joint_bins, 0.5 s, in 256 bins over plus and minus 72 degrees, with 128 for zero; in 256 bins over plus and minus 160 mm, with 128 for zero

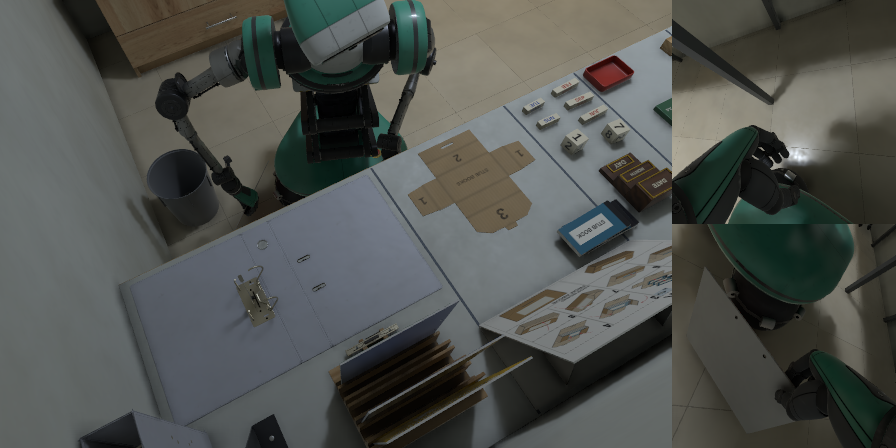R joints 40 72 -87 89 86 -9 -86, 246 -394 230, 9 -35 -93, -1 93 -35, 0, tips 17 46 122, 21 59 125, 5 54 124, -12 49 119, -27 55 110. L joints -10 16 -21 128 -13 -84 87, 300 148 366, -21 -37 -90, -46 -77 43, 41, tips 15 -19 125, 21 -75 125, 4 -75 125, -12 -75 122, -27 -77 109. Torso joints 12. Base. Camera 1217 -53 1824, -47 0 -88, 10 99 -5

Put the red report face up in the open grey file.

114 141 151 133 189 117 67 1 128 128 128 128 128 128 128 128 128 128 128 128 128 128 128 128 128 128 128 128 128 128 108 128 128 128 128 128 128 128 128 128 128 128 128 128 128 128 128 128 128 128
